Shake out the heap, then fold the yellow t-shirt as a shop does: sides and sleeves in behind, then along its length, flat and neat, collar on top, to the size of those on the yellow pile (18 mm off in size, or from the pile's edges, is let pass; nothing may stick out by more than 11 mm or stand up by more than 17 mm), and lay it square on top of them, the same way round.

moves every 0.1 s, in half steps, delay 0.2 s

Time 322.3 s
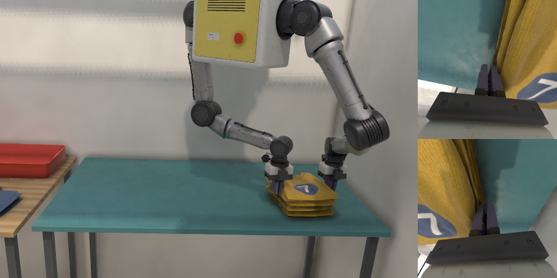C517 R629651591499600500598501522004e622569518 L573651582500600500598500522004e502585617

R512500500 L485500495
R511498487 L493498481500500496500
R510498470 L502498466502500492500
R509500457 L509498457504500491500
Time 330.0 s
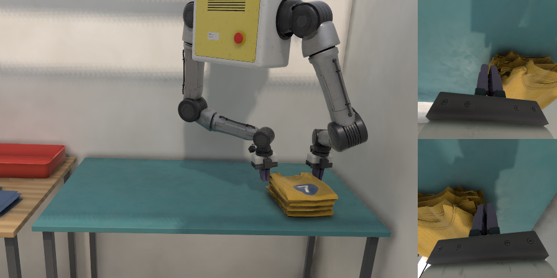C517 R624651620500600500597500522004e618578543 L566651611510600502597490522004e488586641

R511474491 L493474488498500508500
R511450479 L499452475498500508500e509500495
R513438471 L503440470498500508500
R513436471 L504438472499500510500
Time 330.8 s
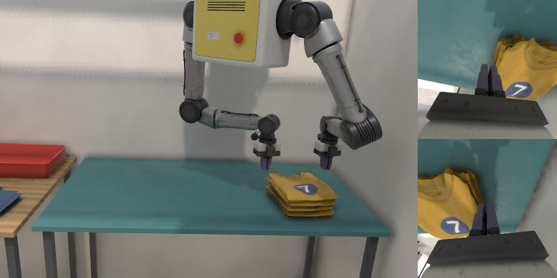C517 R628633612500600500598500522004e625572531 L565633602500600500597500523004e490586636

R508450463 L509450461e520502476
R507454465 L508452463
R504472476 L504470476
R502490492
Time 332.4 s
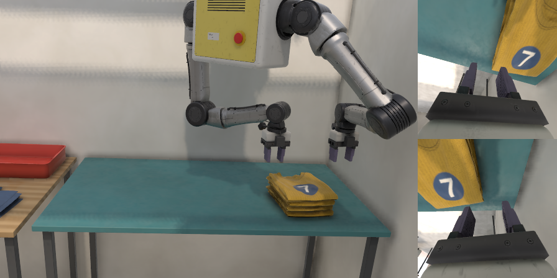C517 R633616584501600500597499522068e633554505 L568618578500600500597500522053e498586620

R506488456 L503490467499500498536
R507488458 L505492469
R506488456 L502492466
R505490459 L502492468
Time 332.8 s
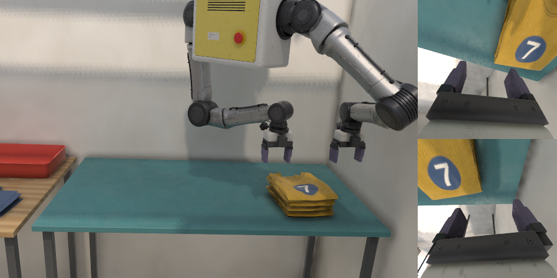C517 R634614576501600500597499522094e635545498 L568616572500600500597500522085e501585616

R506494475 L500494481
R502498492 L500498493
L500500500
hold
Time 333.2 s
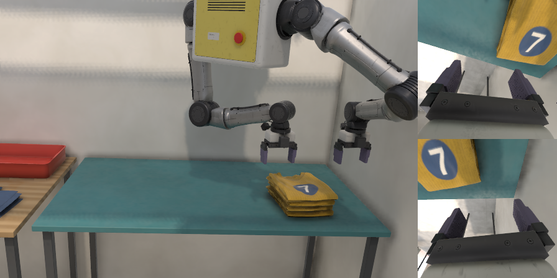C517 R635613571501600500597499522094e637538494 L569615568500600500597500522094e502584612

R500498500
R500492500e494498499 L501492502e501492502
R500478500e494484499 L500478500e501478502
R500464500e498466501 L500462500e503464501
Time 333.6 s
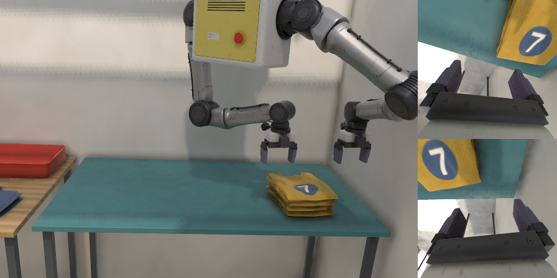C517 R635611571501600500597499522094e636538494 L569614568500600500597500522094e502584612

R500452500e503454501 L500452500e502458499
R500448500e504452500 L500448500e502456499
R500452500e503454501 L500452500e501458497
R500458500e500458500 L500458500e502458499
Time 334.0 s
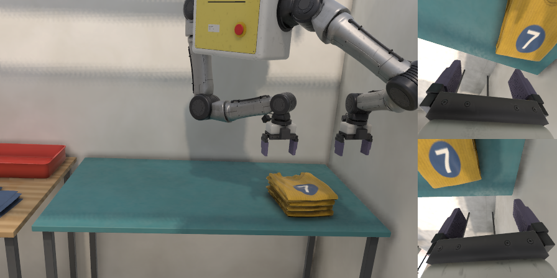C517 R635601571501600500597499522094e637529494 L569604568501600500597499522094e502575612

R500460500e498460501 L500462500e500458500
R500460500e498460501 L500460500e500456500
R500458500e500458500 L500458500e500456500
R500458500e500458500 L500458500e500456500
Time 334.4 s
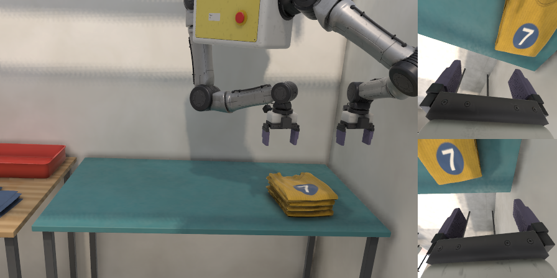C517 R635593571501600500597499522094e637520494 L569596568500600500597500522094e502566612

R500462500e498460501 L500462500e500458500
R500472500e497466502 L500472500e499460503
R500486500e497482502 L498486501e499476503
Re498496501
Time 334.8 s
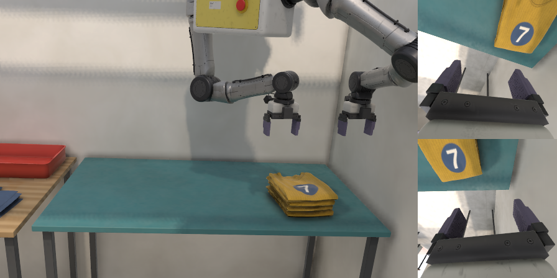C517 R635585571501600500597499522094e636512494 L569588568500600500597500522094e502557612

hold
hold
L502498499
hold
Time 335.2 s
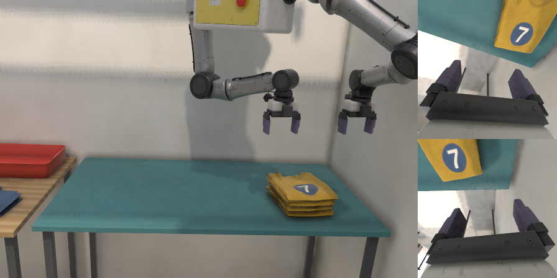C517 R635585571501600500597499522094e636511494 L569588568500600500597500522094e502557613

hold
hold
hold
hold
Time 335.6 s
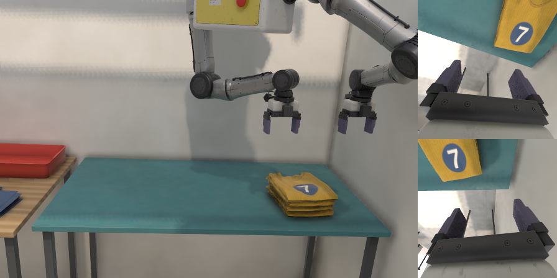C517 R635585571501600500597499522094e636511494 L569588568500600500597500522094e502557613

hold
hold
hold
hold
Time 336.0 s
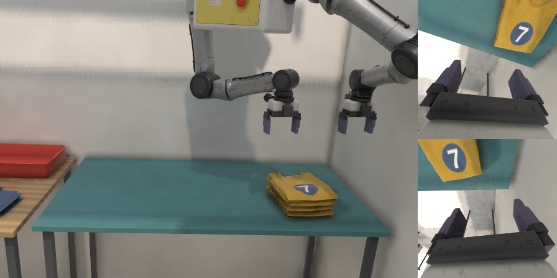C517 R635585571501600500597499522094e636511494 L569588568500600500597500522094e502557613

done
